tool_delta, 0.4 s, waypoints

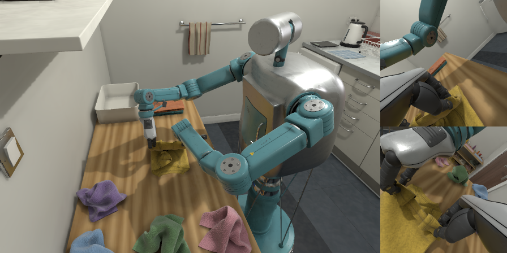R -168 668 838, -3 98 21, 15 21 -97, 2, tips 15 32 125, 21 49 125, 5 50 126. L -32 668 857, -3 98 21, 15 21 -97, 2, tips 15 -35 125, 22 -52 126, 6 -53 126. Base. Camera 772, 0 56 83, 100 0 0

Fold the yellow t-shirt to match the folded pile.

R500531506511500500498t505545477i496472484m500485491 L500530507511500500498t506458477i496528485m499514492 B500500500
